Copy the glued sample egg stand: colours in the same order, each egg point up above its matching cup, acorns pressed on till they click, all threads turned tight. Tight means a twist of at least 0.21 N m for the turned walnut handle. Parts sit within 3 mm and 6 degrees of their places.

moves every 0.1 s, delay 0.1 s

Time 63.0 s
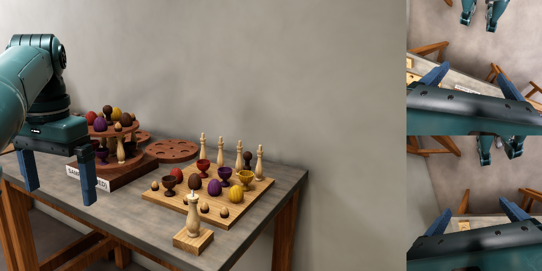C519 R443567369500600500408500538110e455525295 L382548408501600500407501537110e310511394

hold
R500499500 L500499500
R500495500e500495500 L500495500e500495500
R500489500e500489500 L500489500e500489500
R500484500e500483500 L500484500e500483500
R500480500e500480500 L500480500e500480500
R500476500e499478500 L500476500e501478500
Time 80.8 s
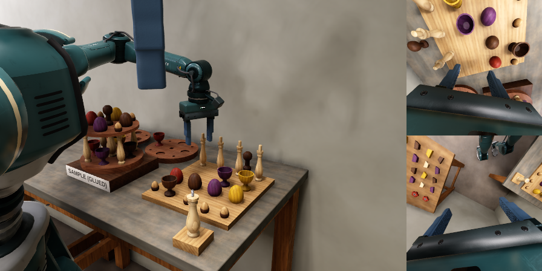C519 R489512327500600500487500599110e432471280 L501589487499600501412500453062e436519521

L541509470
L534516477
L524522486e525504485
L512522494
L504519498
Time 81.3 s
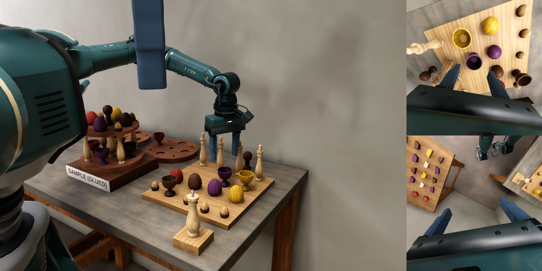C519 R490512327500600500487500599110e432471280 L517598477499600500412499453062e454520511

L500511500
L499504501
L500500501
hold
hold
L499508500
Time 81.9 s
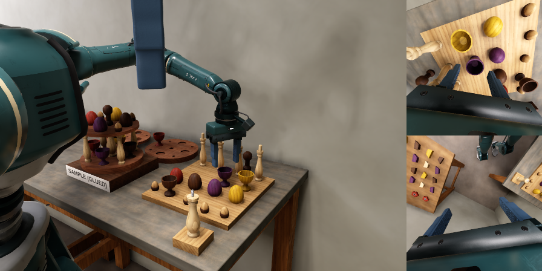C519 R489512327500600500487500599110e432471280 L517601477500600500412500453062e455522511

L499515499
L499517499
L500514500
L500509500
hold
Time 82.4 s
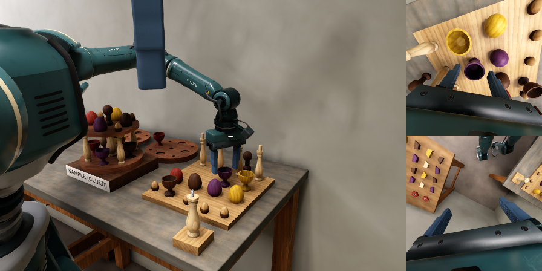C519 R489512327500600500487500599110e432471280 L516607476500600500412500453062e456525511

hold
L500499500500500500473
hold
hold
hold
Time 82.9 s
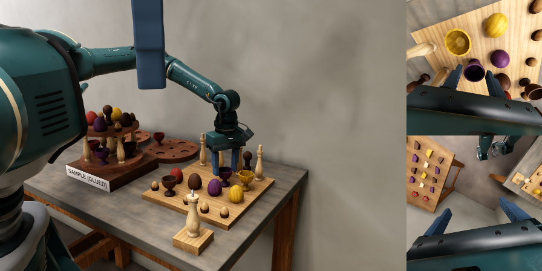C519 R489512327500600500487500599110e432471280 L516608476500600500412500453045e456525511

hold
hold
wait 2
L499491500
L497480501
L490469504
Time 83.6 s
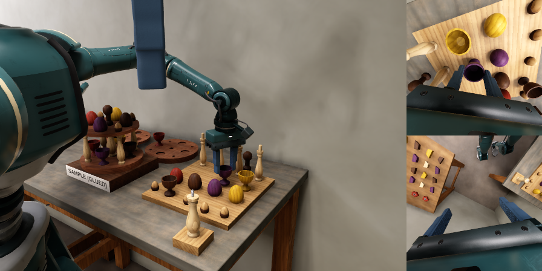C519 R490512327500600500487500599110e432471280 L516604477500600500412500453044e455523511

L480465507
L468467513
L460473519
L457481524
L456487528
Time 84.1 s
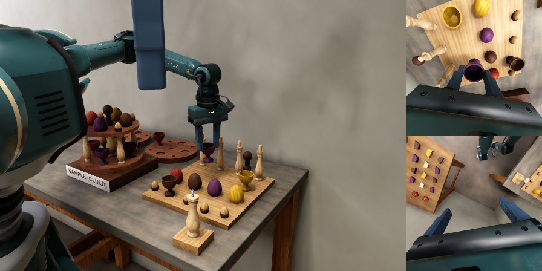C519 R489512327500600500487500599110e432471280 L499588484500600500412501453044e435519521

L457492532
L459495535
L461499538
L463501540
L466503542
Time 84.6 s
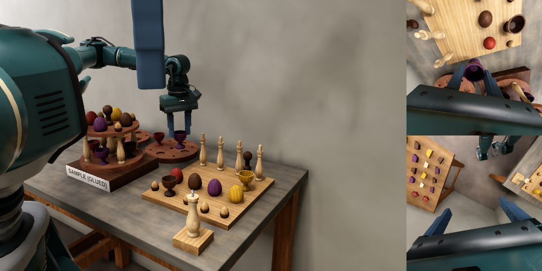C519 R489512327500600500487500599110e432471280 L477586503500600500412500453044e405526525

L469506543e458515494
L473509546e465515493
L477511546
L480515547
L483520545
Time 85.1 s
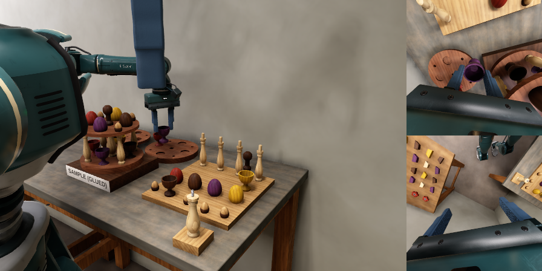C519 R489512327500600500487500599110e432471280 L463591528500600500412500453044e388532522

L489524535
L495526523
L498524512
L500519504e504501501
L500510500e501503500
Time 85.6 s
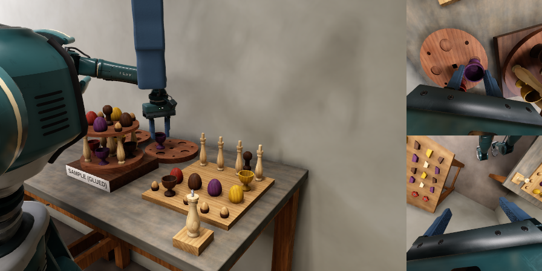C519 R489512327500600500487500599110e432471280 L460604539500600500412500453044e389532522

hold
L500500499
hold
hold
L500500500
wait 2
L499504500
L498508500
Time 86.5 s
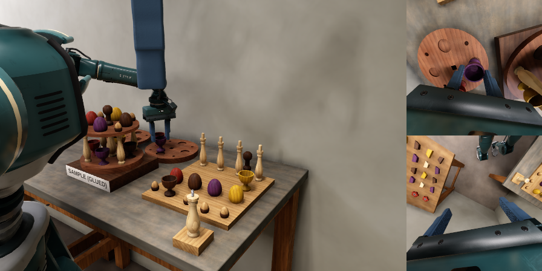C519 R489512327500600500487500599110e432471280 L460604539500600500412500453044e389532522

L498510500
L499508500
L500505499
L500502500
hold
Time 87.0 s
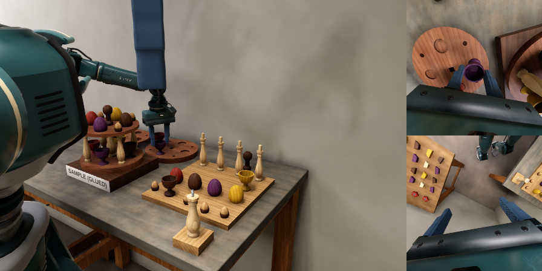C519 R489512327500600500487500599110e432471280 L459608539500600500412500453044e389532523

hold
hold
L500501500500500500512
hold
hold
hold
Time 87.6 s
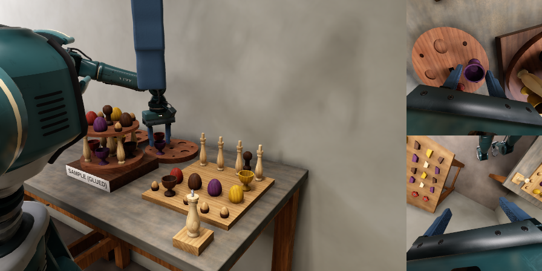C519 R489512327500600500487500599110e432471280 L459608539500600500412500453056e389532523

hold
hold
L500489500
L503479497
L513475485
L523476473
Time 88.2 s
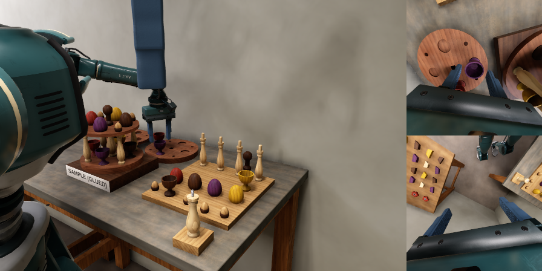C519 R489512328500600500487500599110e432471280 L461601536500600500412500453056e389531523

L528480463
L528484458500500500503
L525487454
L522488452
L518490451
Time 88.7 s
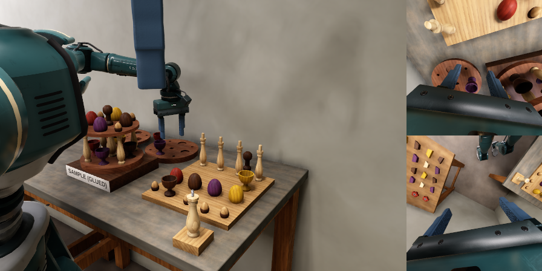C519 R489512327500600500487500599110e432471280 L475593513500600501412500453059e402527525

L514491450499500500503
L509493448
L506494447e529489498
L503496447e531487497
L499498447e532489496
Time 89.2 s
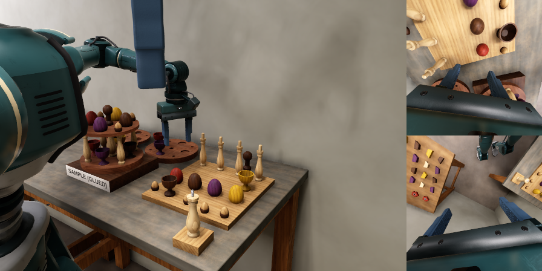C519 R489512327500600500487500599110e432470280 L480589485500600500412500453062e418522525

L494504448e533492494
L491509451e533493493
L491517462
L492522474
L495523488
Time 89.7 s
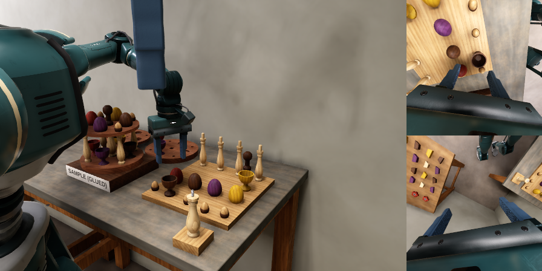C519 R489512327500600500487500599110e432471280 L476595463500600500412500453062e434520521

L498519497
L500511500
hold
hold
hold
hold
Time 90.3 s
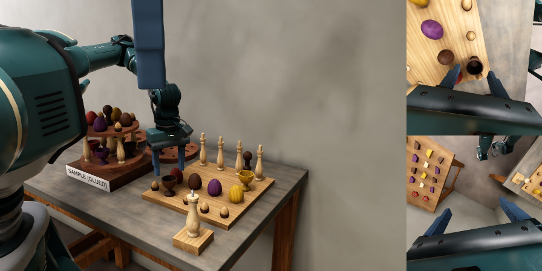C519 R489512327500600500487500599110e432471280 L476601462500600500412500453062e436522521

L500508500
L499516500
L499518500
L499515500
L500509500
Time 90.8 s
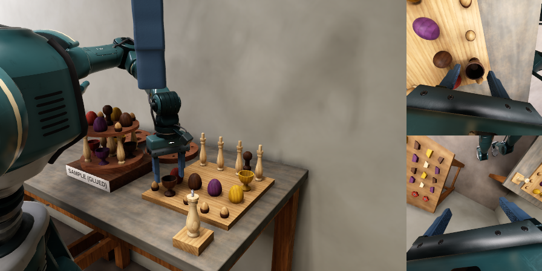C519 R489512327500600500487500599110e432471280 L476607462499600500412499453062e438524520

hold
L500500500
L500500500500500500473
hold
L500500500
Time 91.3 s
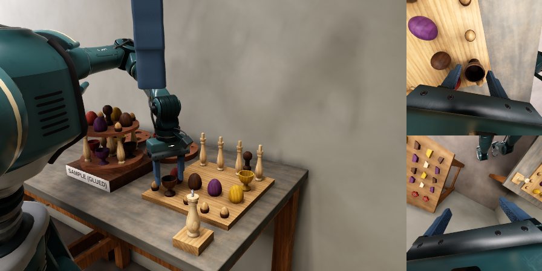C519 R489512327500600500487500599110e432471280 L476608462500600500412500453049e438525520

hold
hold
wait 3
L500491501
L500480502e492491503
L501468509e484487505
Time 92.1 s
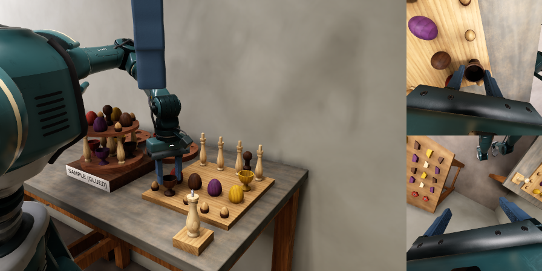C519 R490512327500600500487500599110e432471280 L476605463500600500412500453043e436523521

L501462518
L503464531
L504469540
L505475547
L504482550501500500500
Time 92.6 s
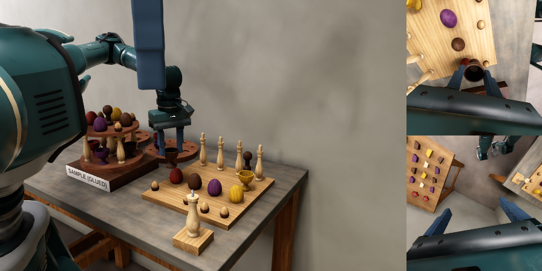C519 R489512327500600500487500599110e432470280 L477589475500600499412500453043e422521525

L504487552
L505490553
L505494553
L505498553
L505502553
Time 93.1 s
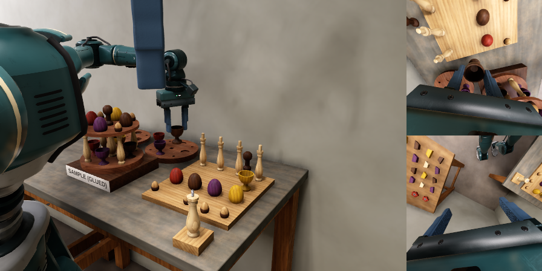C519 R489512327500600500487500599110e432470280 L479582505500600499412500453043e406525526

L506504553
L505509552
L505516551
L505525546
L504531539
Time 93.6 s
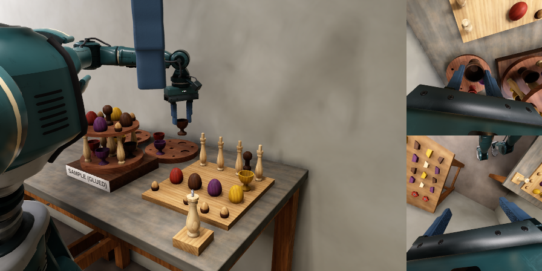C519 R489512327500600500487500599110e432470280 L482587533500600499412500453043e408525526

L503535526
L502534513
L501529505
L501521501500500500500
L500511500
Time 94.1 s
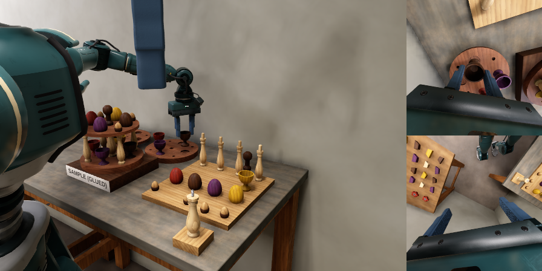C519 R489512327500600500487500599110e432470280 L483603543500600500412500453043e413526526

hold
L500500499
hold
hold
hold
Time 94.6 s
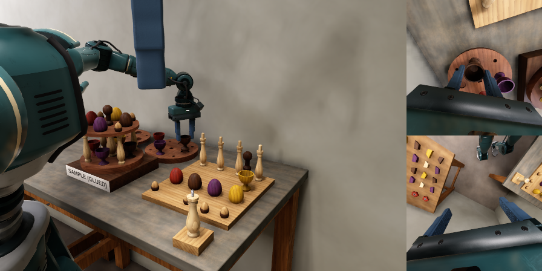C519 R489512327500600500487500599110e432470280 L483605543500600500412500453043e414526526

L500503500
L500507499
L500508499
L500507499
L499505500
hold
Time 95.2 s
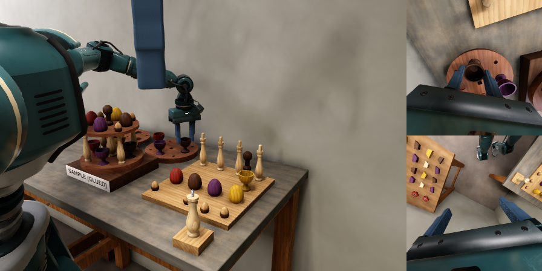C519 R489512327500600500487500599110e432470280 L483607542500600500412500453043e414526525

hold
hold
L501503500
L501503500500500500490
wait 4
L501499500
L501496500
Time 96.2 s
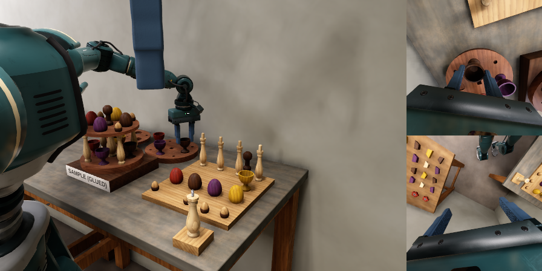C519 R489512327500600500487500599110e432470280 L482608543499600500412500453043e414527525

L501496500501500501500
L500499500501500502500
L500504500
L500506501
L500504501
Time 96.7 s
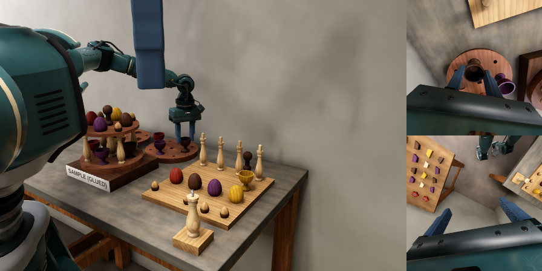C519 R489512327500600500487500599110e432470280 L483607542498600501412499453043e415526525

hold
hold
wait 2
L500500501
L500496501
L500497500
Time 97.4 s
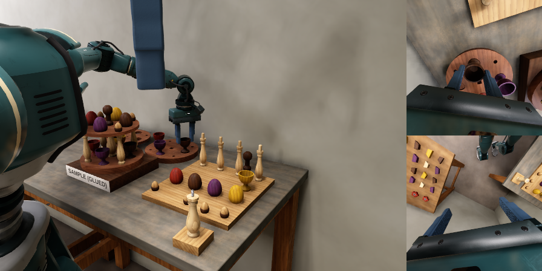C519 R489512327500600500487500599110e432470280 L482607543498600501412499453043e415527525

L500500499
L499504499
L500505500
L500504500
hold
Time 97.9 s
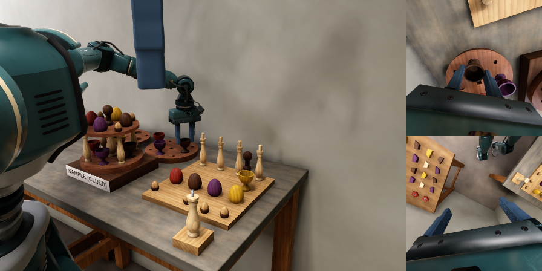C519 R489512327500600500487500599110e432470280 L482608543498600501412499453043e415527525

hold
hold
hold
L500500500500500500513
hold
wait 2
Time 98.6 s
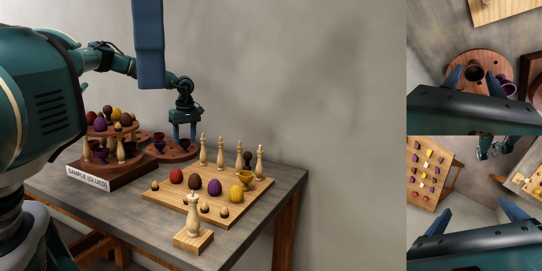C519 R489512327500600500487500599110e432470280 L482608542498600501412499453056e415527525

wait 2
L500489500
L501476499
L506464493500499500500
L511457484500498500500
L518460473500496500500
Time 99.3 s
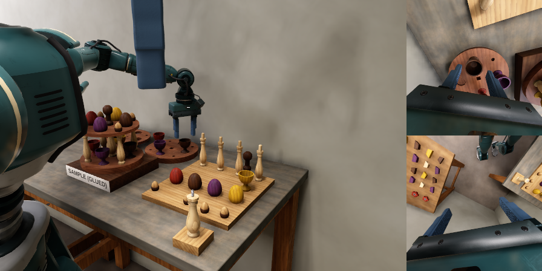C519 R489512328500600500487500599110e432470280 L484597540498600501412499452056e413525526

L523466465500495500503
L528474459500494500500
L530480456500494500500e529488495
L531485454500494500500e532488494
L531489454500493500503e534492492
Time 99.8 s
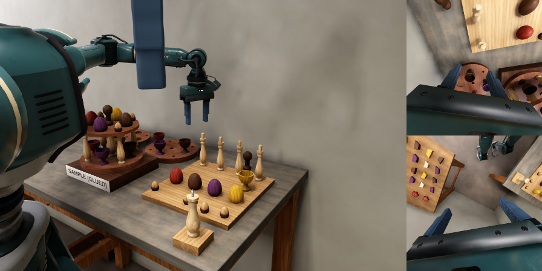C519 R489512327500600500487500599110e432470280 L498581520499600501417499444059e426520524

L531494453499493500500e537492489
L531496452499493499500
L531498453500493499500
L531502452500493499500
L532507453499494499500
